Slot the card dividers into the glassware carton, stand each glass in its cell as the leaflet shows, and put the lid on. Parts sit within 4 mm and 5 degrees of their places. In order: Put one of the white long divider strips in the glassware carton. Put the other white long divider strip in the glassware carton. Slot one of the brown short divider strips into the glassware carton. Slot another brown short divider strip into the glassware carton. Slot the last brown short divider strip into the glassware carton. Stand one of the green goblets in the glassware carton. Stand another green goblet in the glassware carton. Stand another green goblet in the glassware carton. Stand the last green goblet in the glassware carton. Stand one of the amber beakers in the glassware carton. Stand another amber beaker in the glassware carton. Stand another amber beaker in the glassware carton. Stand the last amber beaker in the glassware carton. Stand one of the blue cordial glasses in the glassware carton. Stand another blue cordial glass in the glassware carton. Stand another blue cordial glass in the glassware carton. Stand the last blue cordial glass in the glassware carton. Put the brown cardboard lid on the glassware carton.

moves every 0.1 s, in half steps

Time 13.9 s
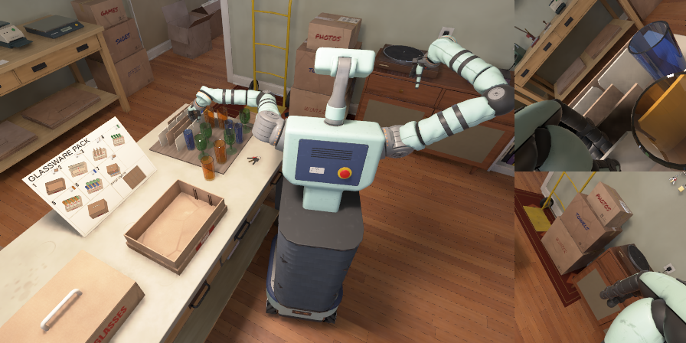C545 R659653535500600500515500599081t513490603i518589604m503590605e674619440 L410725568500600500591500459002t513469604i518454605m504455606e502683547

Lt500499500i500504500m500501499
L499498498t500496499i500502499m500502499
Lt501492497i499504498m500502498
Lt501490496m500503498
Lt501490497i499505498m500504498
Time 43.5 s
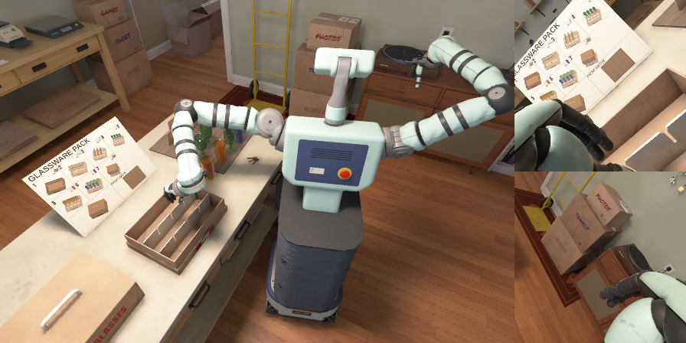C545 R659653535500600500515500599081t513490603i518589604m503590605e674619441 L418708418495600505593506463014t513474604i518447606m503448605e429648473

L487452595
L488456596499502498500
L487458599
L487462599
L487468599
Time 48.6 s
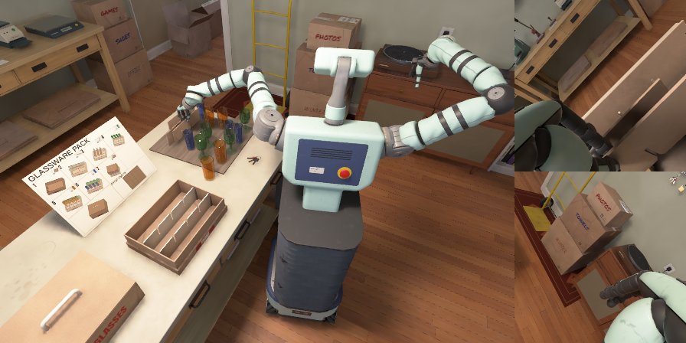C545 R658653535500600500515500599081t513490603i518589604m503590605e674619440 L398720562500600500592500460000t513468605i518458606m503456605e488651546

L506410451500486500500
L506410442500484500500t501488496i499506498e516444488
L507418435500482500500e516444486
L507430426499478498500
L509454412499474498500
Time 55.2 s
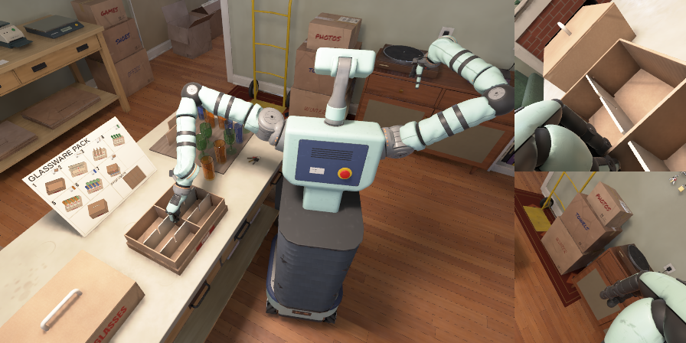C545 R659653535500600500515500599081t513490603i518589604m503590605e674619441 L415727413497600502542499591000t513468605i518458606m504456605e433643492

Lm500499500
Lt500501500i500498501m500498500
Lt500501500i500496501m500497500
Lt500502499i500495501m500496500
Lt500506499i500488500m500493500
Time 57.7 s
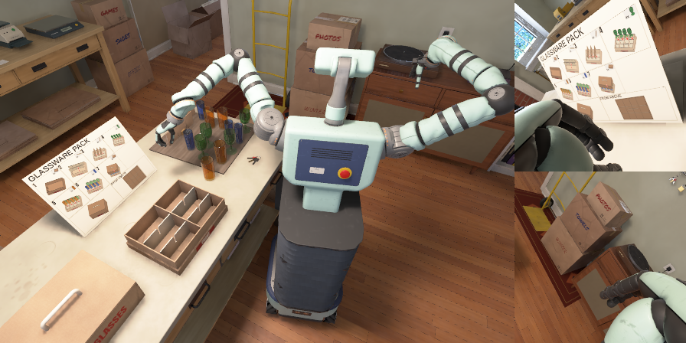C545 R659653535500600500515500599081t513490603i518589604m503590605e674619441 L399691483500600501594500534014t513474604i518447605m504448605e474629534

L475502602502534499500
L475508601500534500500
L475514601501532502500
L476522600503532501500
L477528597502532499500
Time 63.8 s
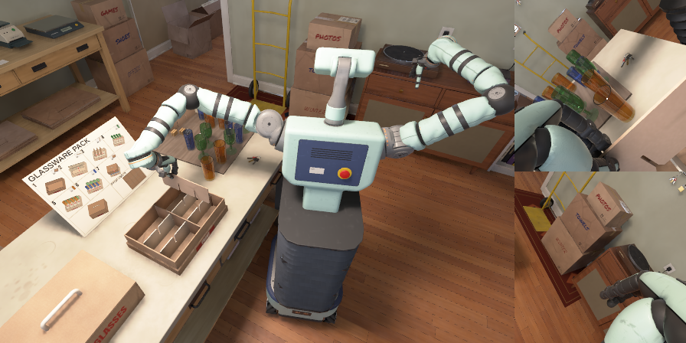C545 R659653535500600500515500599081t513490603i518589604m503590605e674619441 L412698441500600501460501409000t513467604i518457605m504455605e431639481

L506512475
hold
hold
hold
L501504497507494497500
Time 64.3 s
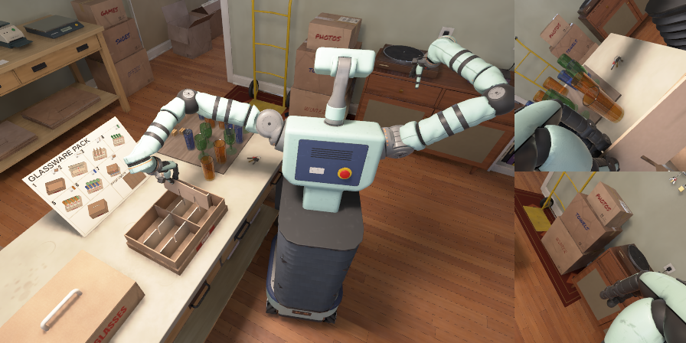C545 R659653535500600500515500599081t513490603i518589604m503590605e674618441 L413701437501600500455501411000t513467604i518457605m504455605e431642479

L500512496512490492500
L497520495506492493500
L496524497499496494500
L498524501497500495500
L498522501498500496500
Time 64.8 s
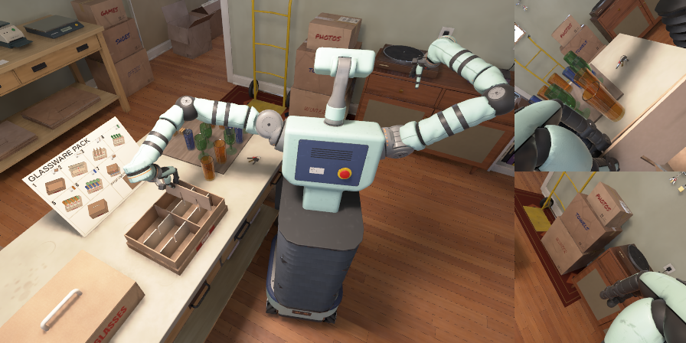C545 R658653535500600500515500599081t513490603i518589604m503590605e674618441 L412708437507600503460506409000t513467604i518457605m504455605e429647476

L497512499499500498500
L497504499
L501506497502500504500
L505514496503500507500
L507524497503500505500
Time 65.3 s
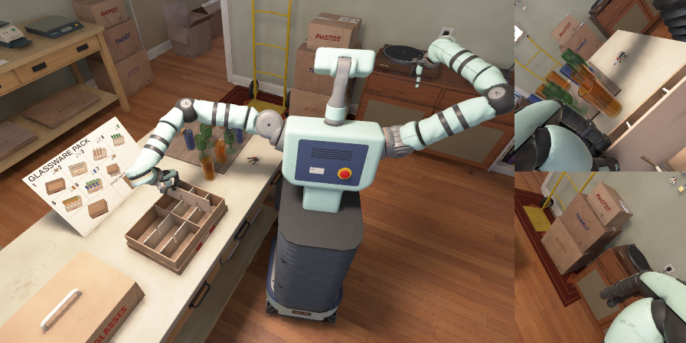C545 R659653535500600500515500599081t513490603i518589604m503590605e674618441 L412712437505600505459506409000t513467604i518457605m504455605e429648475

L505530497502500504500
L503520496
L501504497501500502500
hold
L501496497
L501498497
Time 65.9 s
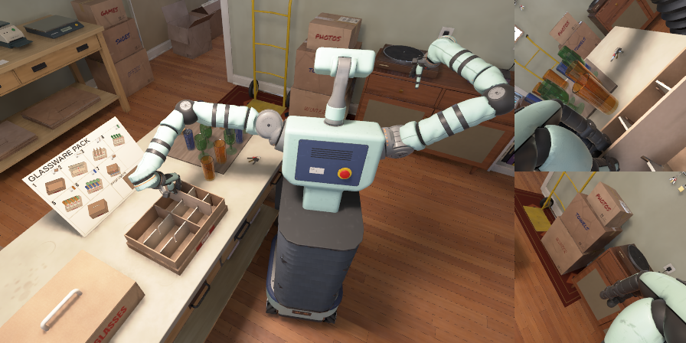C545 R659653535500600500515500599081t513490603i518589604m503590605e674618441 L413716437503600505459506409000t513467604i518457605m504455605e428650475

L501502497
L500506500502498499500
L500512500
L501518497
L501526497
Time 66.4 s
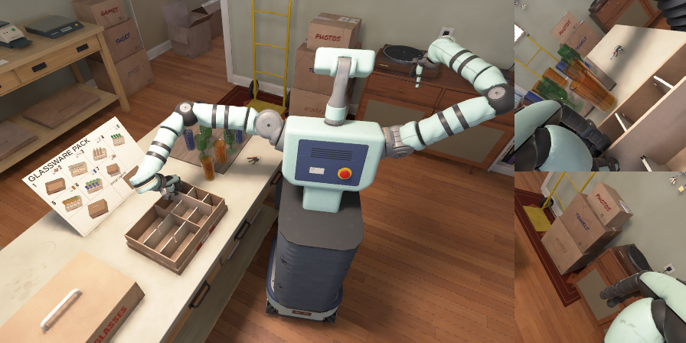C545 R659653535500600500515500599081t513490603i518589604m503590605e674618441 L413719437503600506460507409000t513467604i518457605m504455605e428652474

L501532497e500508491
L501528497
L501522497
L500518500
L499510498
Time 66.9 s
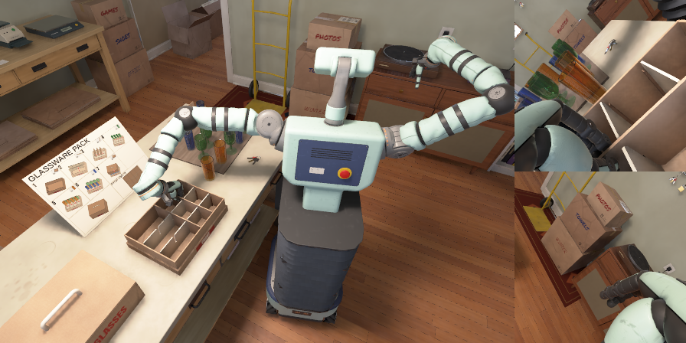C545 R659653535500600500515500599081t513490603i518589604m503590605e674618441 L413727437504600506460507409000t513467604i518457605m504455605e428655472

L501502497
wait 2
Lt502494498i499506498
Lt501498500i499502500m500501500
Lt500501500i500499500m500499500
Lt500501500m500498500
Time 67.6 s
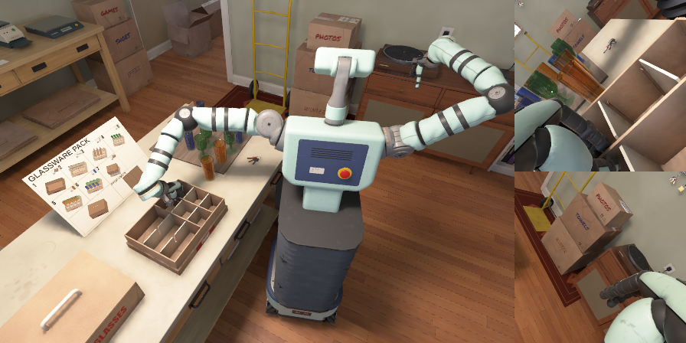C545 R659653535500600500515500599081t513490603i518589604m503590605e674618441 L413727437503600506460507409001t513469604i518456605m504454605e428655472

Lt500502500i501498500m500498500
Lt500502500i500497500m500497500
Lt500505500i500493500m500495500
Lt500504500m500495500
hold
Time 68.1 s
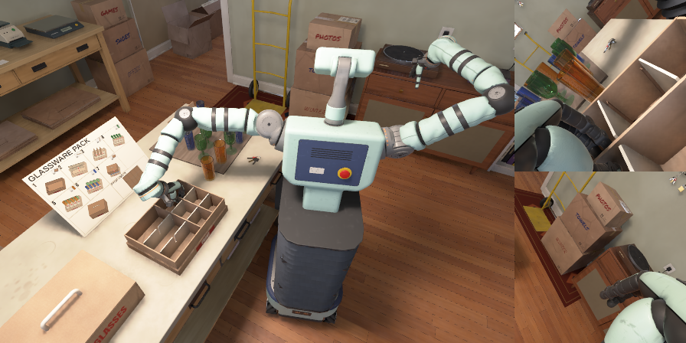C545 R659653535500600500515500599081t513490603i518589604m503590605e674618441 L413728437503600506460507409011t513473604i519449605m504449605e428655471

Li499497500
L502494499
L500478500
L500460504500498500500
L497438521500494500500
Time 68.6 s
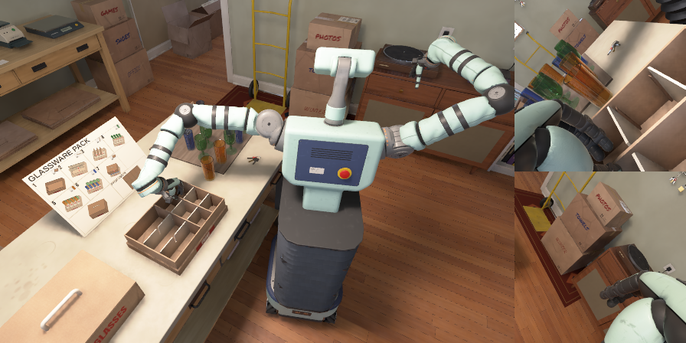C545 R658653535500600500515500599081t513490603i518589604m503590605e674618441 L412722438503600506461507408013t513474604i518447605m504448605e428652473

L494424543500488500500
L491428564500482500500
L488436581500476500500e526434560
L486442591500472500500e534434563
L485448594500472500500
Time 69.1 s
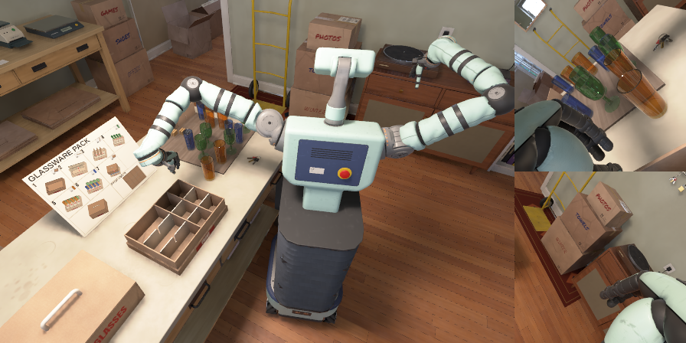C545 R659653535500600500515500599081t513490603i518589604m503590605e674619441 L409704459501600505481505402014t513474604i518447605m504448605e434634488

L483452594500472500500
L484456596500470500500
L485460598502470499500
L483464599502470499500
L481470600500470500500
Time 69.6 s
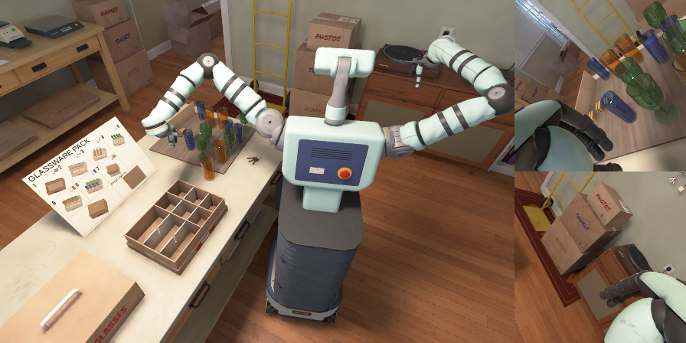C545 R659653535500600500515500599081t513490603i518589604m503590605e674619441 L405694484500600504506504400014t513474604i518447605m504448605e448620504

L482474602500472500500
L483480603500472500500
L483486603500470500500
L481492604501470502500
L481496604501470502500
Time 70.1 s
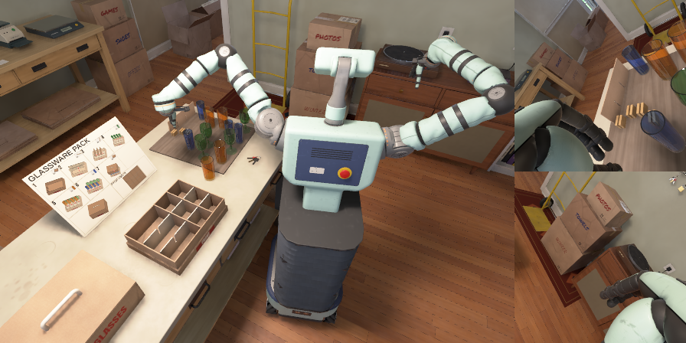C545 R659653535500600500515500599081t513490603i518589604m503590605e674619441 L399690516499600502536502407014t513474604i518447605m504448605e463618519

L480502602500470500500
L480508602500470500500
L481514604501470502500
L481520604501470502500
L482524602500472500500
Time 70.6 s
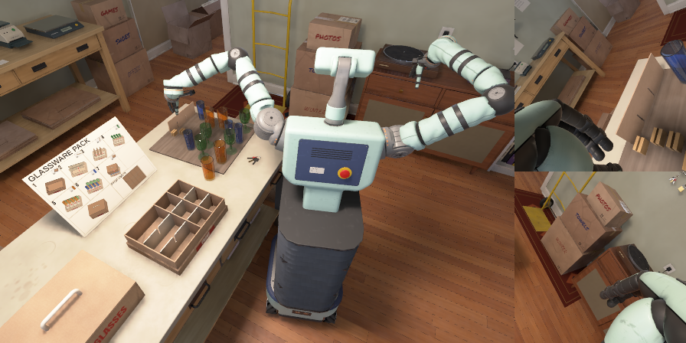C545 R659653535500600500515500599081t513490603i518589604m503590605e674619441 L394695545500600501561501421014t513474604i518447605m504448605e473627532

L481528600501472502500
L480534598501470502500e516558534
L482538597501470502500e506562531
L483542594501470502500
L482546593501470502500
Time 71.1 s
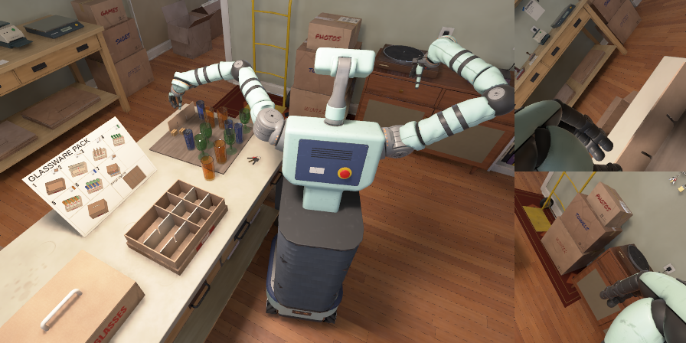C545 R659653535500600500515500599081t513490603i518589604m503590605e674619440 L389706572500600499581499441014t513474604i518447605m504448605e476644541

L482550588501474502500
L484554578503478501500
L490550553503484501500
L494540529503492501500
L496520511503496501500
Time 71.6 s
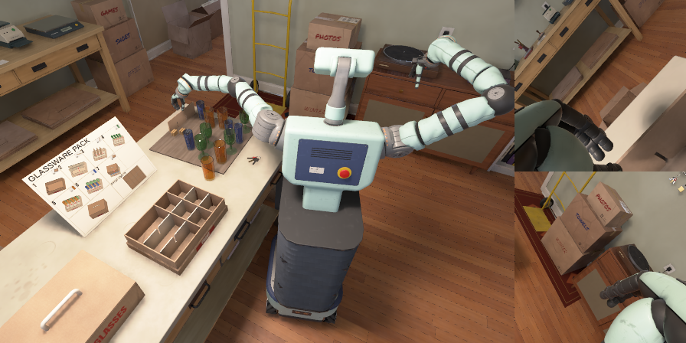C545 R658653535500600500515500599081t513490603i518589604m503590605e674619440 L386720588501600499589499454014t513474604i518447605m504448605e470664542

hold
hold
L502496499
hold
L501504497t500495500i500505500m500505500
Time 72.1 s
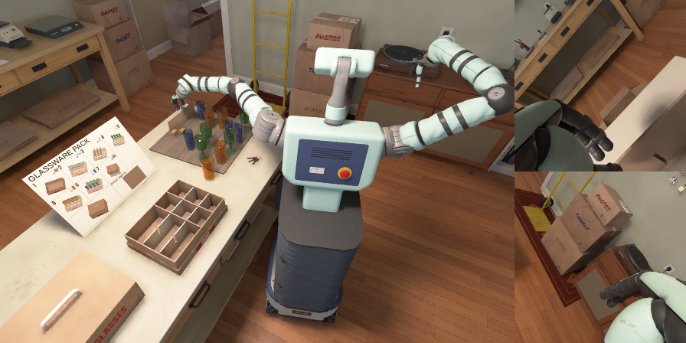C545 R659653535500600500515500599081t513490603i518589604m503590605e674619440 L386720588500600500589500454014t513474604i518447605m504448605e470665542

L501520497
L501526497i500505500m500505500
L501518497t500496500i500505500m500505500
L501508497t500496500i500505500m500505500
Li500505500m500505500
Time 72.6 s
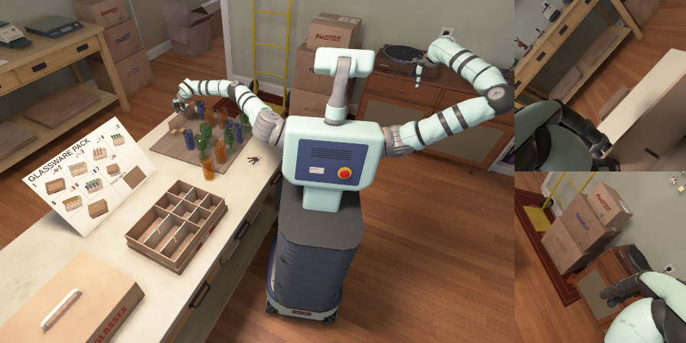C545 R659653535500600500515500599081t513490603i518589604m503590605e674619440 L386726588500600500589500454001t513468605i518455606m504455606e470668542

Lt500499499i500502499m500500499
L501498497t501494498i500503498m500501499
Lt501490496i500505497m500502498
hold
hold
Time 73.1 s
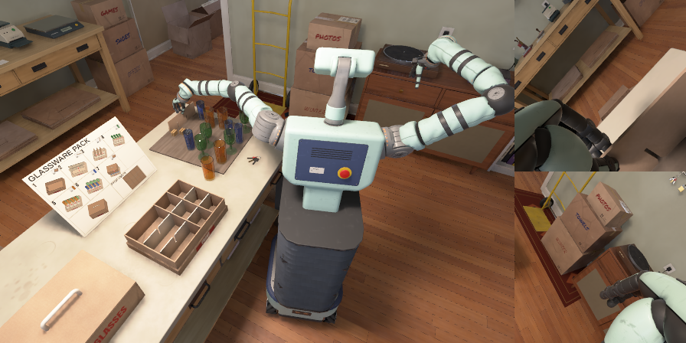C545 R659653535500600500515500599081t513490603i518589604m503590605e674619440 L386726588500600500589500454000t513467604i518456605m503455605e470668542

Li499505498
hold
Lm500503498
hold
hold
hold
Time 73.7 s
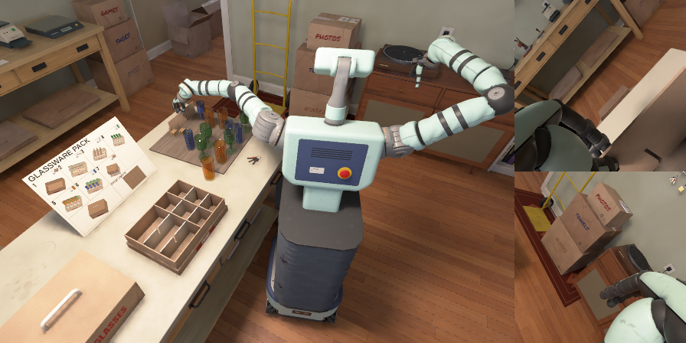C545 R659653535500600500515500599081t513490603i518589604m503590605e674619440 L386726588500600500589500454000t513467604i518455605m503455605e470668542

L503494496
hold
hold
hold
L500482487500498500500
L503466474500494500500
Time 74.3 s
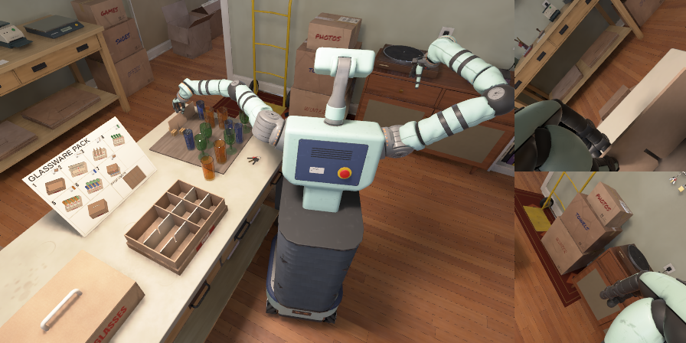C545 R658653535500600500515500599081t513490603i518589604m503590605e674619440 L386724587500600500589500455000t513467604i518455605m503455605e471667542

L508460447500488500500e532458511
L512464417500482500500e544450513
L513468401500478500500e543456511
L512474395498476501500e535464508
L509476394498474501500
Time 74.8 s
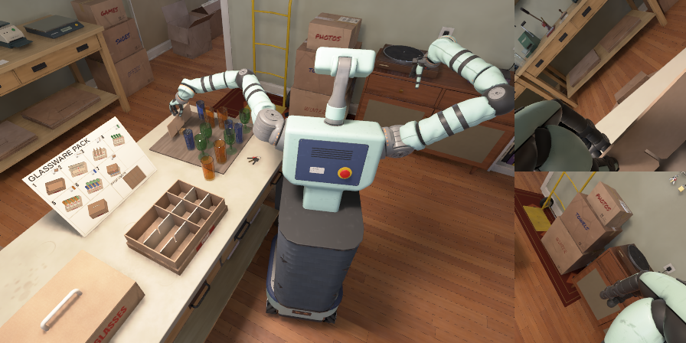C545 R659653535500600500515500599081t513490603i518589604m503590605e674618440 L389716565499600501596501471000t513467604i518456605m503455605e481654545

L510478396497474499500
L511476393499474498500
L511476393499476498500
L511476393497476499500
L511478393497474499500e499476494
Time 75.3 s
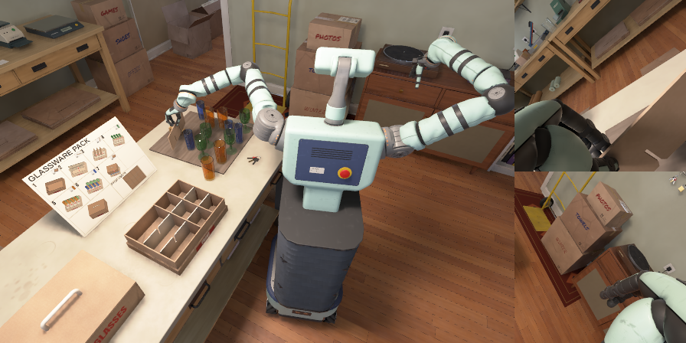C545 R659653535500600500515500599081t513490603i518589604m503590605e674619440 L392710537500600501600500494000t513467604i518456605m503455605e484647545

L511478393497474499500
L509476394497476499500
L509476394499476498500
L509478394500474500500
L511478393498474501500
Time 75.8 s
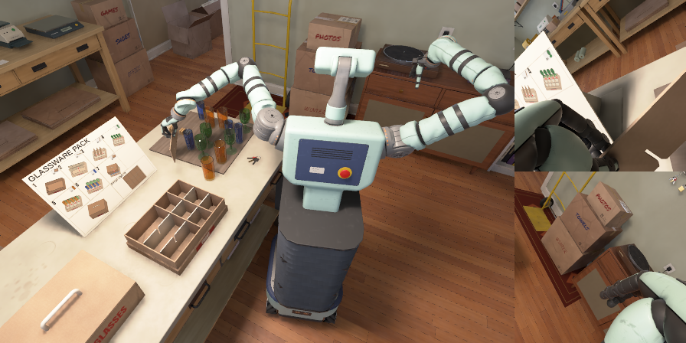C545 R659653535500600500515500599081t513490603i518589604m503590605e674618440 L395704508500600501599500517000t513467604i518456605m503455605e480641542

L511478393497474499500
L511482393499474498500
L511486393500474500500
L509490394500474500500
L509494394498476501500
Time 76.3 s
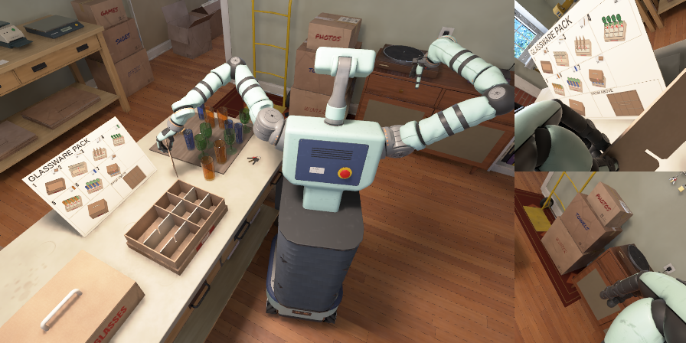C545 R659653535500600500515500599081t513490603i518589604m503590605e674618441 L398700479500600501591500541000t513467604i518456605m503455605e469638536

L510494391498476501500
L511494393499474498500
L512494395499474498500
L511492393498476501500
L511494393498476501500
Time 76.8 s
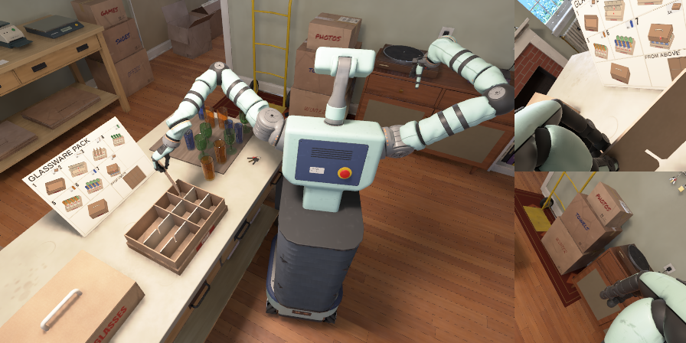C545 R659653535500600500515500599081t513490603i518589604m503590605e674618441 L401699449500600500579500561000t513467604i518456605m503455605e452638524

L509494394500474500500
L511494393500474500500
L512494395498476501500
L510494396498476501500
L510494396498474501500
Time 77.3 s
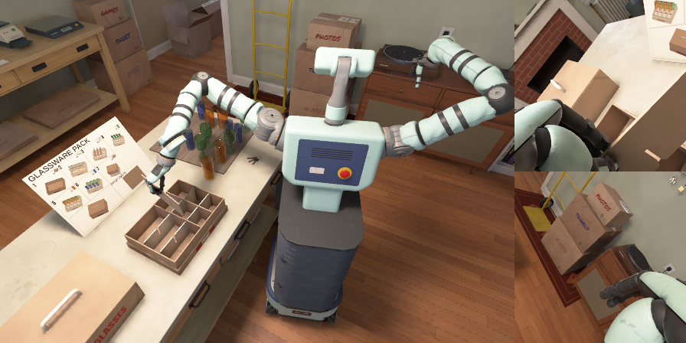C545 R659653535500600500515500599081t513490603i518589604m503590605e674618441 L404698420500600501562499578000t513467604i518456605m503455605e438640505

L510494396498476501500
L511498402498478501500
L509508425498482501500
L506514451498488501500
L502508477
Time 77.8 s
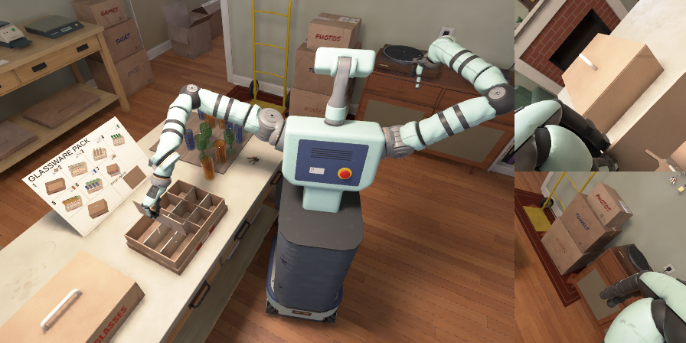C545 R659653535500600500515500599081t513490603i518589604m503590605e674618441 L406700397500600500547500588000t513467604i518456605m503455605e432642487

hold
L499498498
hold
L499500498
L500506500495500504500
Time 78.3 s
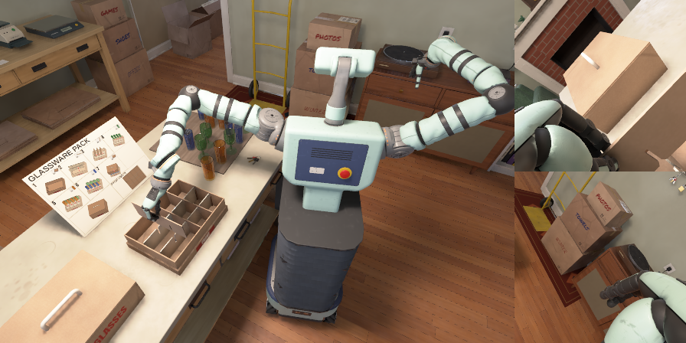C545 R659653535500600500515500599081t513490603i518589604m503590605e674618441 L406700397500600499546501589000t513467604i518456605m503455605e431642486

L500512500490500507500
L498516501490498502500
L496522502494500496500
L498524501497500495500
L499522498500500496500
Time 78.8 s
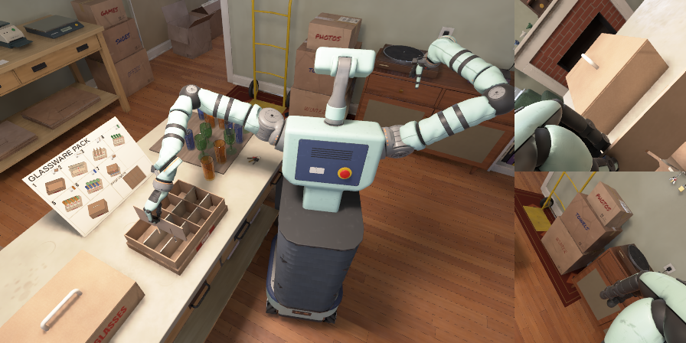C545 R659653535500600500515500599081t513490603i518589604m503590605e674618441 L406706397500600493546507588000t513467604i518456605m503455605e432643488

L497512499499500498500
L496506502
L500510500502500504500
L505516496503500505500
L506528495503500505500
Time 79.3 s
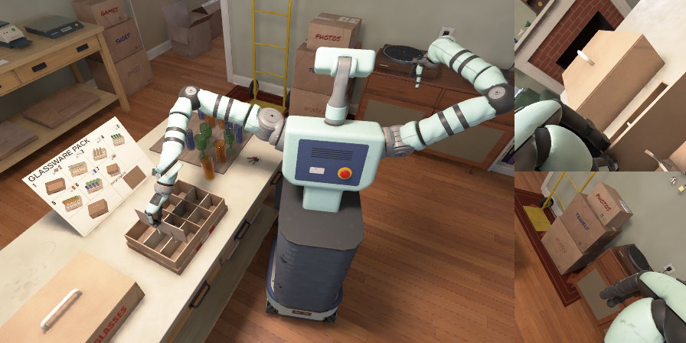C545 R659653535500600500515500599081t513490603i518589604m503590605e674618441 L406710397498600493546507588000t513467604i518456605m503455604e431643487

L505534496503500505500
L503522496
hold
hold
hold
